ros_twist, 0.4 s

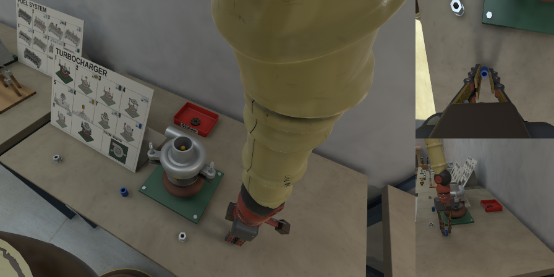R 290 -434 33, 0 0 -100, 97 -25 0, 19. Base. Camera 115 -308 672, 63 -4 -78, 5 -99 9

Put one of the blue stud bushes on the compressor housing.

twist: {linear: {x: 0.001, y: 0.001, z: 0.015}, angular: {x: 0.00, y: 0.00, z: 0.00}}
gripper: {position: 0.000}
cmd_vel: {linear: {x: 0.000, y: 0.000}, angular: {z: 0.000}}
